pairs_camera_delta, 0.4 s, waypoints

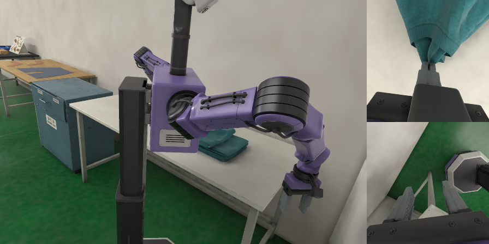R 361 283 774, -9 92 37, -99 -4 -13, 56. L -86 -23 1693, 15 79 60, -66 53 -53, 2. Base. Camera 696, 9 -92 -38

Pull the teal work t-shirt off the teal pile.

R: position x=+0 y=+0 z=+0 | L: position x=-10 y=+25 z=+5 rotation rx=-6.8 ry=-2.9 rz=+5.8 grip=-2
